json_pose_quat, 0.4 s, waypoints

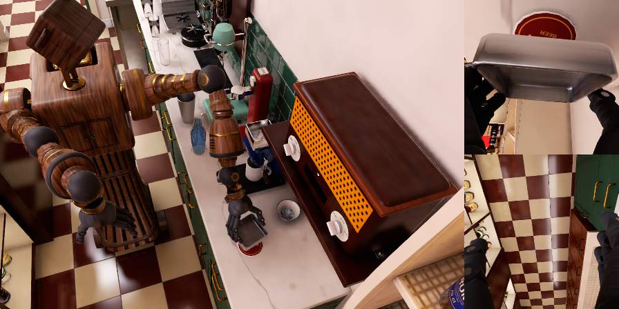R 665 37 354, 0 0 -100, 0 100 0, 126, tips 0 -75 145, 23 74 147, 0 74 147, -23 74 147. L 662 497 92, 59 16 -79, -26 97 0, 105, tips 0 62 145, 23 -60 146, 0 -60 146, -23 -52 147. Camera 1214 190 1297, -59 23 -77, 32 95 4
{"right": {"position": [0.665, 0.037, 0.354], "rotation": [0.000, 0.000, 1.000, 0.000], "gripper": 0.126, "thumb": [0.000, -0.075, 0.145], "index": [0.023, 0.074, 0.147], "middle": [0.000, 0.074, 0.147], "ring": [-0.023, 0.074, 0.147]}, "left": {"position": [0.662, 0.497, 0.092], "rotation": [0.323, -0.124, 0.937, 0.044], "gripper": 0.105, "thumb": [0.000, 0.062, 0.145], "index": [0.023, -0.060, 0.146], "middle": [0.000, -0.060, 0.146], "ring": [-0.023, -0.052, 0.147]}}

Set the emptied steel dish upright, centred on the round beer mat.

{"right": {"position": [0.665, 0.037, 0.353]}, "left": {"position": [0.672, 0.500, 0.070], "rotation": [0.323, -0.124, 0.937, 0.045], "gripper": 0.090, "thumb": [0.000, 0.048, 0.147], "index": [0.023, -0.053, 0.147], "middle": [0.000, -0.051, 0.147], "ring": [-0.023, -0.049, 0.147]}}
